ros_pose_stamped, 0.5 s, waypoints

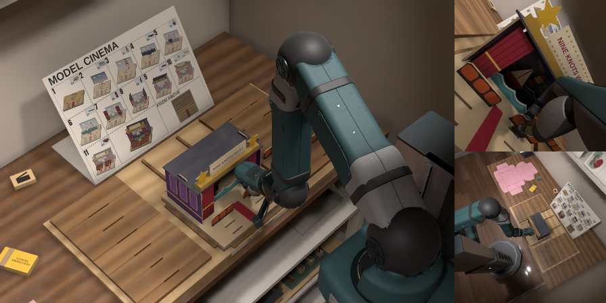R -60 -478 72, -27 -25 -93, 2 -97 26, 0, tips 15 39 124, 16 52 126, 6 44 63. Base. Camera 712 323 1380, -45 -52 -73, -75 66 0
pose: {position: {x: -0.0603, y: -0.4777, z: 0.0721}, orientation: {x: 0.982, y: -0.007, z: -0.137, w: 0.131}}
gripper: {position: 0.0000}
thumb: {thumb_x: 0.0151, thumb_y: 0.0387, thumb_z: 0.1240}
index: {index_x: 0.0165, index_y: 0.0520, index_z: 0.1257}
middle: {middle_x: 0.0062, middle_y: 0.0445, middle_z: 0.0633}
base: {forward: 0.0000, left: 0.0000, turn_left: 0.000}

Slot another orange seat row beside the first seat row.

pose: {position: {x: -0.0616, y: -0.4788, z: 0.0683}, orientation: {x: 0.982, y: -0.006, z: -0.136, w: 0.132}}
thumb: {thumb_x: 0.0165, thumb_y: 0.0462, thumb_z: 0.1217}
index: {index_x: 0.0185, index_y: 0.0434, index_z: 0.1226}
middle: {middle_x: 0.0062, middle_y: 0.0446, middle_z: 0.0633}
base: {forward: 0.0003, left: 0.0000, turn_left: 0.000}
